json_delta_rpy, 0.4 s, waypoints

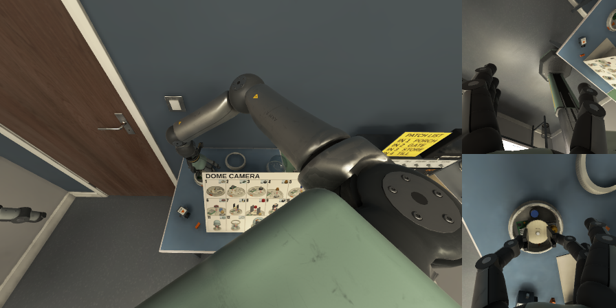R 569 -142 72, 7 -21 -98, -63 -77 12, 44, tips 0 -31 144, 23 78 145, 0 30 146, -23 78 145. L 381 301 466, 0 0 -100, 0 -100 0, 126, tips 0 76 145, 23 -74 147, 0 -74 147, -23 -74 147. Base. Camera 120 -38 757, 53 -32 -78, -52 -86 0

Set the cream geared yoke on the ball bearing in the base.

{"right": {"position": {"x": -0.1, "y": 0.1, "z": -0.2}, "grip": 0.37, "thumb": {"thumb_x": 0.0, "thumb_y": -2.0, "thumb_z": 0.2}, "index": {"index_x": 0.0, "index_y": 0.4, "index_z": -0.1}, "middle": {"middle_x": 0.0, "middle_y": 2.1, "middle_z": -0.8}, "ring": {"ring_x": 0.0, "ring_y": 0.3, "ring_z": -0.3}}, "left": {"position": {"x": 0.1, "y": 0.2, "z": -0.1}}}
